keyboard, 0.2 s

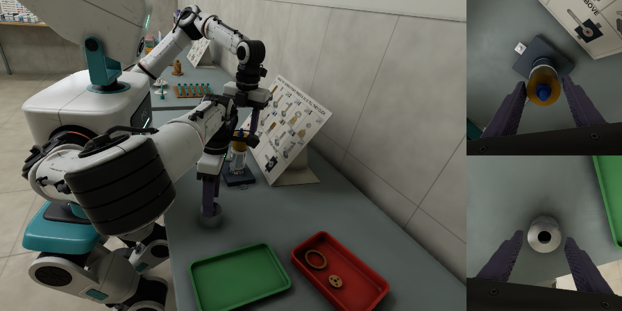R -16 460 493, 0 100 0, -15 0 -99, 67. L 60 381 714, 0 100 0, 91 0 -42, 57. Base. Camera 530, 5 53 85, 100 -9 0

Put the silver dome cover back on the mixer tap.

L> w1 q26
